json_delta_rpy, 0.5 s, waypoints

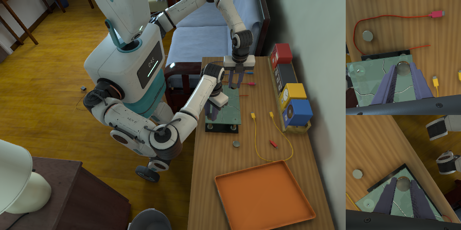R 410 -22 117, 0 0 -100, -87 49 0, 31. L 471 191 118, 0 0 -100, 97 26 0, 30. Base. Camera 524 -527 861, -31 50 -81, 92 37 -12

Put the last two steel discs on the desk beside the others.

{"right": {"position": {"x": 41.0, "y": -48.1, "z": 20.0}, "rotation": {"roll": 0.5, "pitch": -0.2, "yaw": -25.2}, "grip": 0.01}, "left": {"position": {"x": -31.7, "y": 51.9, "z": 20.0}, "rotation": {"roll": -0.1, "pitch": -0.2, "yaw": -24.2}, "grip": 0.00}, "base": {"forward": -0.2, "left": -0.2, "turn_left": 0.0}}
